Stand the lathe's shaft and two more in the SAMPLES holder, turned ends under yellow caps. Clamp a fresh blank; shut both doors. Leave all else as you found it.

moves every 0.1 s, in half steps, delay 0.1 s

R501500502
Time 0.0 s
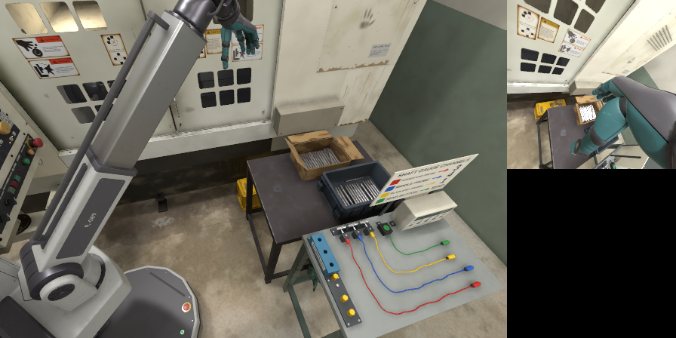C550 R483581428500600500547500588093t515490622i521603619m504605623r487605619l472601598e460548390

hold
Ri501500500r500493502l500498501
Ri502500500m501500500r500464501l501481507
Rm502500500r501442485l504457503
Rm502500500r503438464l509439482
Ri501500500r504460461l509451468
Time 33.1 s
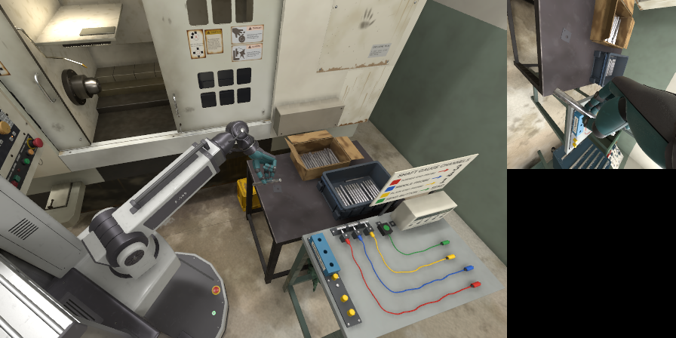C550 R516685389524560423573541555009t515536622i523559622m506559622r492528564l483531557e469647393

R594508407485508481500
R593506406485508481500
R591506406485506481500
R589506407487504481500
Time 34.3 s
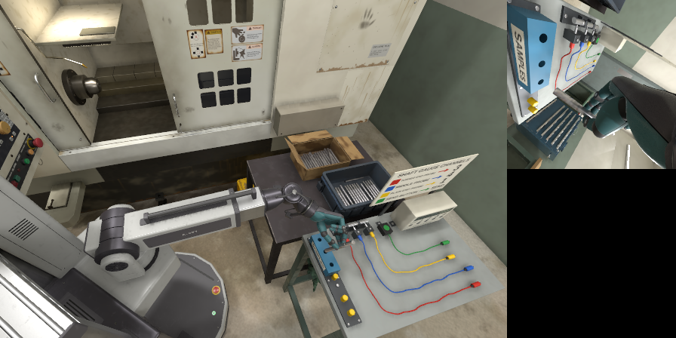C550 R574689327533526409591518539009t515535622i523559622m506559622r492528564l483531557e509668354

R507530494
hold
hold
hold
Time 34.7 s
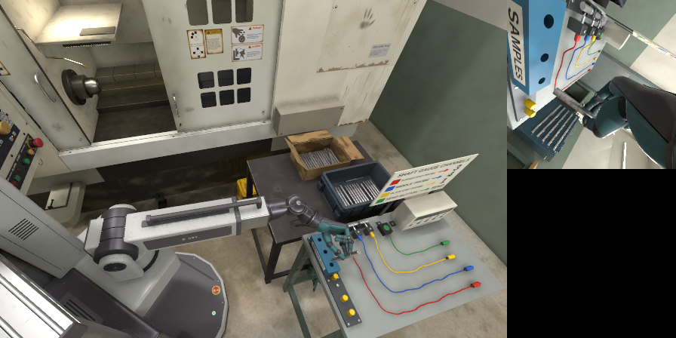C550 R577694324536524410591515540009t515535622i523559622m506559622r492528564l483531557e511674351

hold
hold
R499500504
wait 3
R501512502498500501500
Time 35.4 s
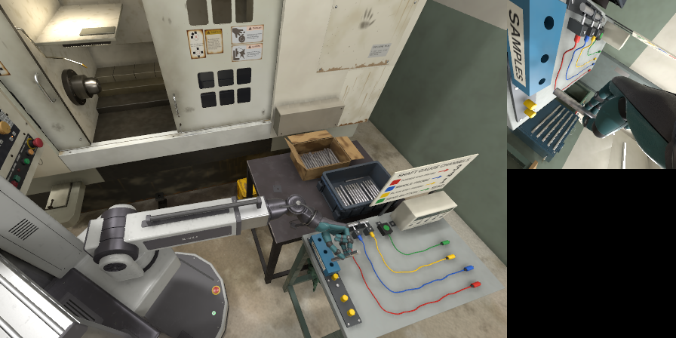C550 R577694324536524410590515540009t515535622i523559622m506559622r492528564l483531557e511674351

R501526502
R501534502498500501500
R502534501
R504524499
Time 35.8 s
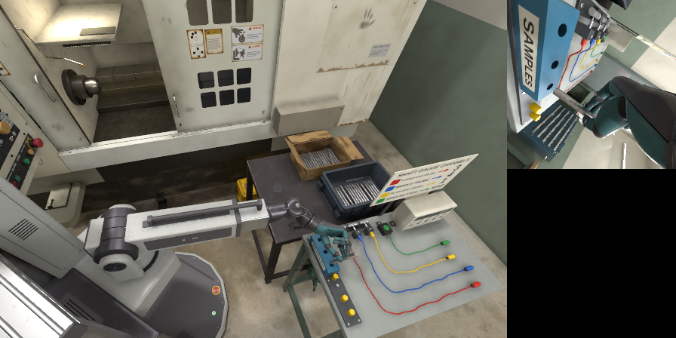C550 R577700324536523409590516540009t515535622i523559622m506559622r492528564l483531557e511678351

R507510496
R507504496498500501500
R504504499498500499500
R499502502497500497500
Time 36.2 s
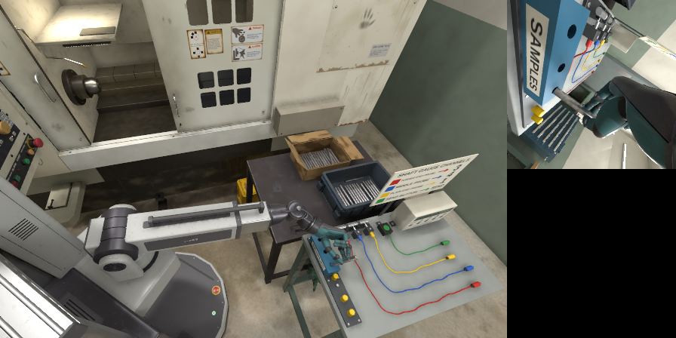C550 R579703323536522409590516539009t515535622i523559622m506559622r492528564l483531557e513681351

R497500505497500495500
R497502505497500495500
R495502505494500493500
R495502505494500493500
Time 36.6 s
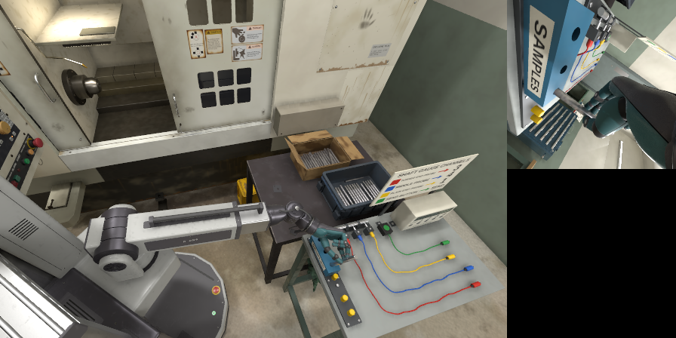C550 R578703323536519409591514539009t515535622i523559622m506559623r492528564l483531557e512683351

R495502505494500493500
R495502505494500493500
R497502505497500495500
R499500502
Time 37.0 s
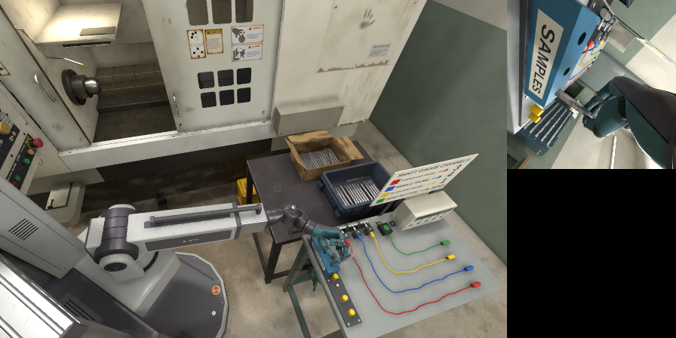C550 R577704324537513408592510539009t515535622i523559622m506559623r492528564l483531557e510687352

hold
hold
hold
R499502502497502497500
R497504505495502495500
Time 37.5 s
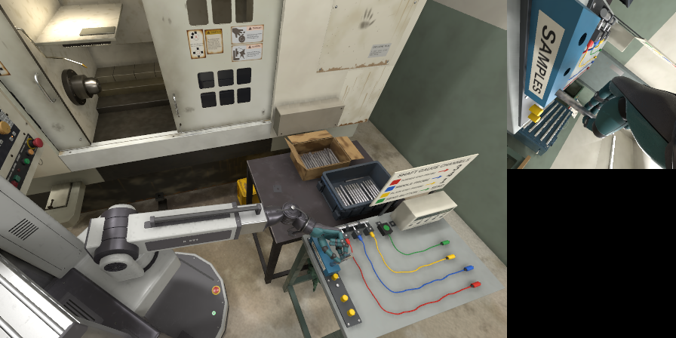C550 R577704324537513408592510539009t514536622i523559622m506559623r492528564l483531557e510687352

R496504507494500493500
R495504505494498493500
R495506505494500493500
R495508505494500491500
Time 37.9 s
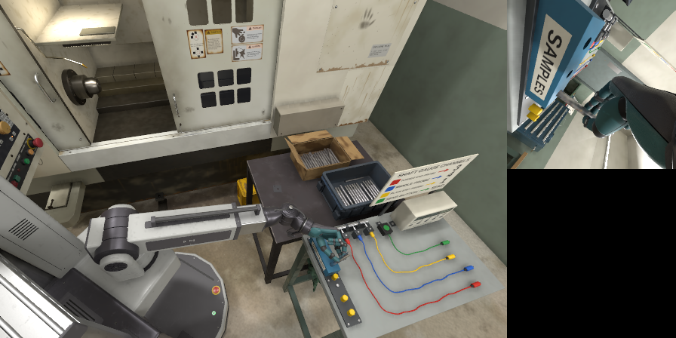C550 R576704325538508408592507538009t514536622i523559622m506559623r492528564l483531557e508690353

R493512506494500491500
R493514506494500491500
R497520505
R499524502497500497500
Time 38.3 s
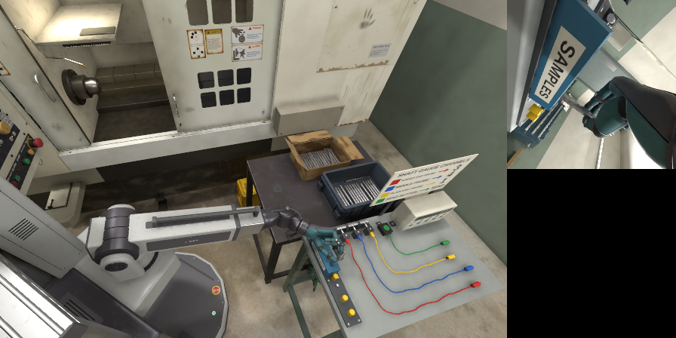C550 R575706326538502407593503538009t514535622i523559622m506559623r492528564l483531557e507696354

R499524502
R501524502
R501514502
hold
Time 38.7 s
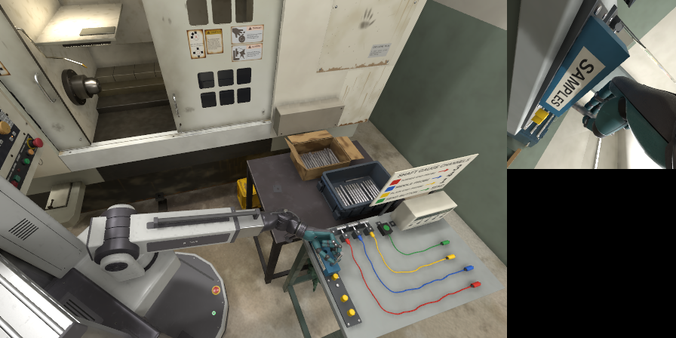C550 R574712326538500407593501538009t514535622i523559622m506559623r492528564l483531557e507701355

hold
hold
Rt500511496i499496499m500494498r500500499
Rt499500500i500499500m500499500r501500500
Rt500499500i500501500m500501500r499500500
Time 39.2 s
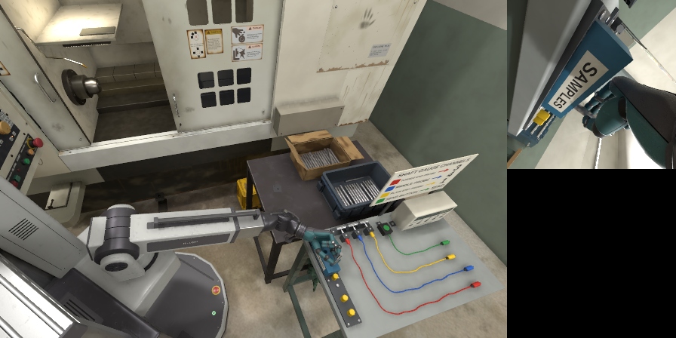C550 R574712326538500407593502538009t515535622i523559622m506559623r492528564l483531557e507702355

Rr499500500
Rt500500499i500501500m500501499
Rt500500499i500501500m500502499
Rt500498500i500503501m500503500r500500499
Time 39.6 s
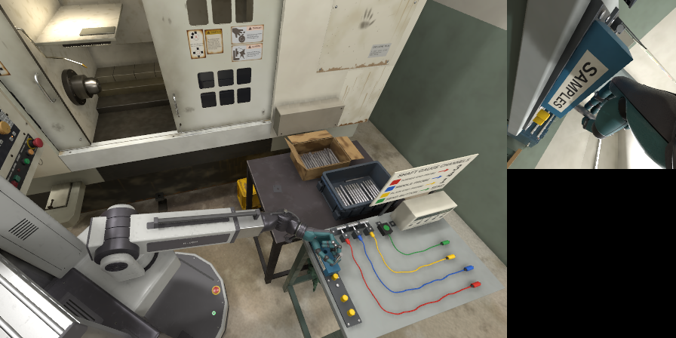C550 R574712326538500407593502538013t515533622i523560622m506561622r492528565l483531557e507701355

R501502502t500498500
R500500506m500501500
R495498514r500500503l500500502
R491492527r500501506l500499506
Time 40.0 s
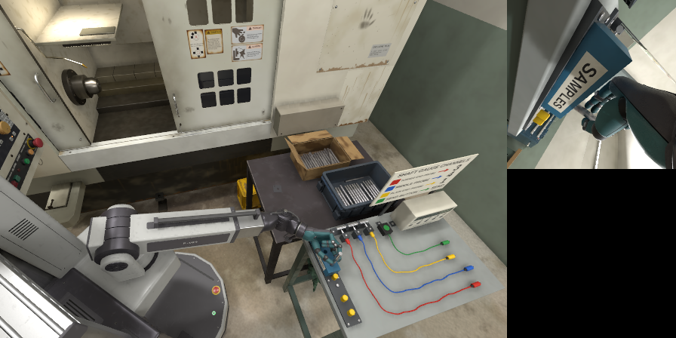C550 R574712327538500407593502538017t515531622i523563623m506563622r492528565l483531557e507702355

R485484545t500501500l499501507
R483482569509500504500m500501501l500500507
R487482594521496509500r499502505l500502508
R490482612533494514500r499502505
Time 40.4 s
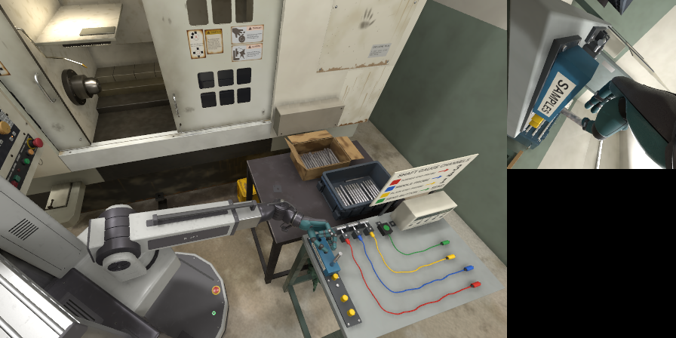C550 R571709338538505408592502538017t515532622i523563623m506563623r492529571l482531564e504698362

R492482620538494517500i501500500r499502504l500501505
R495482623540494519500r500501503
R495480623542494520500
R493480624543492522500l500501501
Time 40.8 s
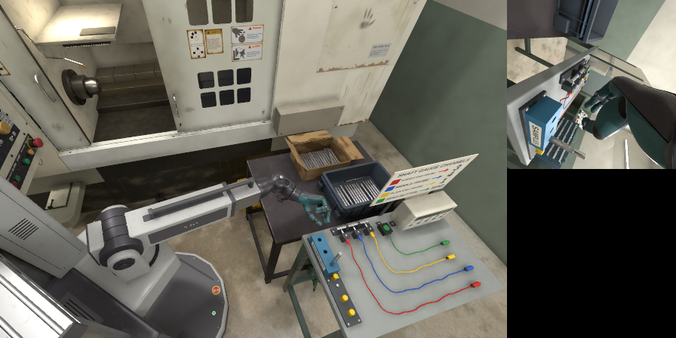C550 R569707364540535415590502543017t515532622i524563623m506564623r491532577l482532570e503684379

R493480624541492522500
R495478623541492522500
R496478621541492524500
R496478621541492524500
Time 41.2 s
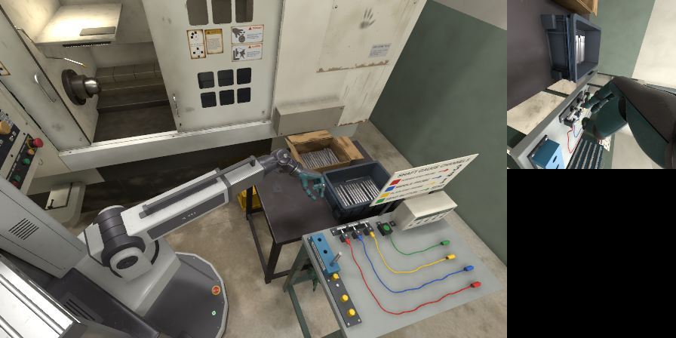C550 R566703392535565433587504549017t515532622i524563623m506564623r492532578l482533570e505669394

R496476621541492524500
R496476619541492524500
R498478618542492526500
R498480618542492526500
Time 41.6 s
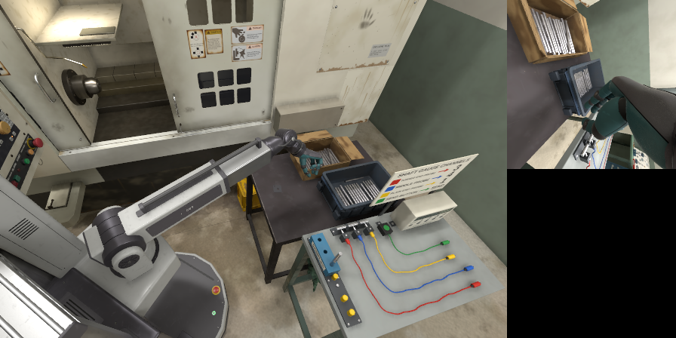C550 R564699419524587457583504555017t515532622i524563623m506564623r492532578l482533570e511656406

R498478618542492526500
R499480614541492524500
R499482608539494523500
R499488585532496519500
